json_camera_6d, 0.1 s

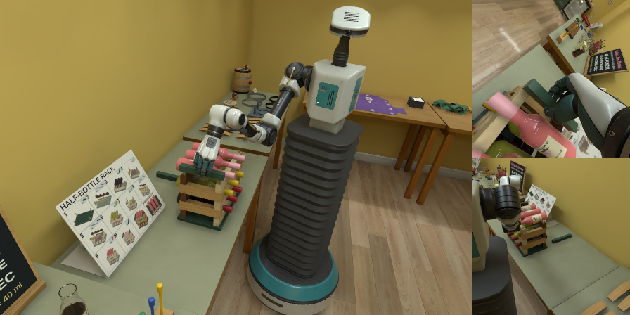R -110 53 1196, -23 80 55, -17 53 -83, 19, tips 15 30 124, 21 64 125, 4 63 125, -12 60 122, -28 61 109. Base. Camera 902, 7 -87 -48
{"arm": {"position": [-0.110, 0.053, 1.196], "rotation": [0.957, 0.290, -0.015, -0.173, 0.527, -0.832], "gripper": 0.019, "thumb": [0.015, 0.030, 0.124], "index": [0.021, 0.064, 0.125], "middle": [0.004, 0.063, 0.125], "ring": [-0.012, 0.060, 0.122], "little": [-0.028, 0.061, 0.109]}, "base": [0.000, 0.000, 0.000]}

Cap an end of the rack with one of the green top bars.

{"arm": {"position": [-0.110, 0.057, 1.197], "rotation": [0.957, 0.289, -0.015, -0.172, 0.527, -0.832], "gripper": 0.004, "thumb": [0.015, 0.054, 0.115], "index": [0.020, 0.048, 0.119], "middle": [0.004, 0.058, 0.122], "ring": [-0.012, 0.056, 0.120], "little": [-0.028, 0.061, 0.109]}, "base": [0.000, 0.000, 0.000]}
